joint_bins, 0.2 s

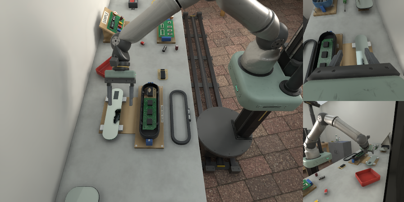R joints -7 49 5 77 55 58 68, 657 278 90, 1 75 -66, 100 -1 0, 69. Torso joints 506. Camera 533 724 709, 1 -59 -81, -100 -2 0

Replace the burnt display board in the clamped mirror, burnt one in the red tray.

126 106 131 167 138 114 114 71 128
